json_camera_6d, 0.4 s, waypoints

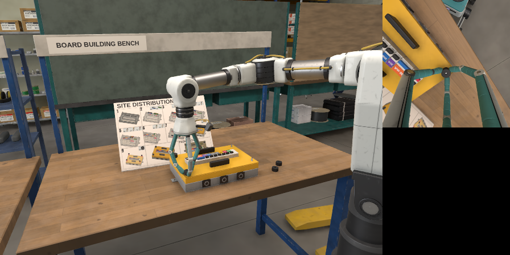R -15 155 908, 3 95 30, -72 23 -65, 18, tips 0 -17 198, 15 6 199, -11 9 199. Base. Camera 497, -3 -95 -30
{"arm": {"position": [-0.015, 0.155, 0.908], "rotation": [0.688, 0.201, -0.697, -0.725, 0.229, -0.650], "gripper": 0.018, "thumb": [0.000, -0.017, 0.198], "index": [0.015, 0.006, 0.199], "middle": [-0.011, 0.009, 0.199]}, "base": [0.000, 0.000, 0.000]}

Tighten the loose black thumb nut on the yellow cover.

{"arm": {"position": [-0.014, 0.155, 0.908], "rotation": [0.708, 0.193, -0.679, -0.706, 0.234, -0.669], "gripper": 0.010, "thumb": [0.000, -0.018, 0.198], "index": [0.015, 0.006, 0.200], "middle": [-0.011, 0.010, 0.199]}, "base": [0.000, 0.000, 0.000]}
